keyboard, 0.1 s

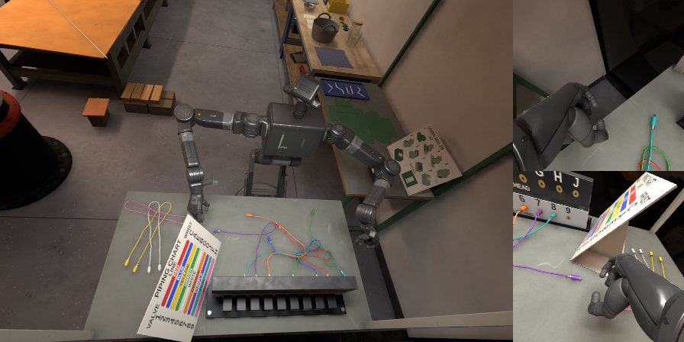R -86 1116 482, 35 93 -8, -24 0 -97, 19, tips 17 23 106, 17 70 108, 7 44 74, -10 40 66, -22 39 60. L 704 1092 354, -18 94 -30, -97 -12 21, 14, tips 17 -27 106, 17 -68 108, 6 -43 74, -10 -40 66, -22 -39 60. Base. Camera 2057, 12 81 57, 99 -15 0

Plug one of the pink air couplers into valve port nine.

R> a23 f1 w4 q1
